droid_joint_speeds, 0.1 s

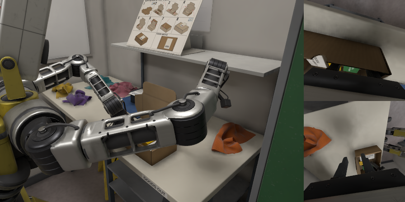R joints 106 43 -95 67 112 -95 -64, 532 -261 178, -4 24 -97, -100 -2 3, 40. L joints 103 11 -114 109 70 -70 104, 429 -4 21, 41 0 -91, -1 100 0, 59. Torso joints 315. Base. Camera -61 -666 550, 62 68 -39, 74 -68 0

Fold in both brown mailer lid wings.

[0.01, 0.02, 0.00, 0.03, 0.00, 0.00, 0.01, 0.64, 0.35, 0.13, 0.35, 0.12, 0.46, -0.25, -0.23, 0.46, 0.001, 0.000, 0.000, 0.00]
